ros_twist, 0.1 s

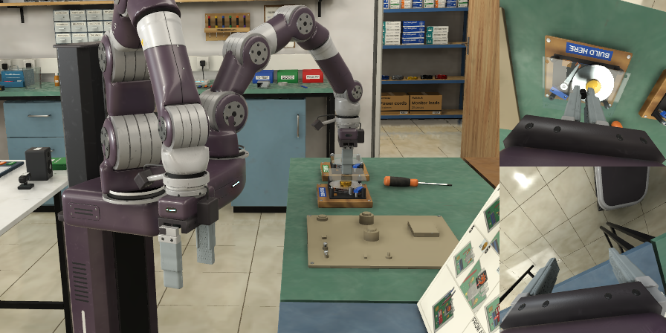R 285 -381 140, 0 0 -100, 0 100 0, 94. L 272 559 81, 0 0 -100, -34 94 0, 13. Base. Camera 770 -1222 529, -40 89 -23, 91 41 -2

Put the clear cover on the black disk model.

right_twist: {linear: {x: 0.000, y: 0.000, z: 0.000}, angular: {x: 0.00, y: 0.00, z: 0.00}}
right_gripper: {position: 0.094}
left_twist: {linear: {x: 0.000, y: 0.000, z: 0.000}, angular: {x: 0.00, y: 0.00, z: 0.00}}
left_gripper: {position: 0.008}
cmd_vel: {linear: {x: 0.000, y: 0.000}, angular: {z: 0.00}}
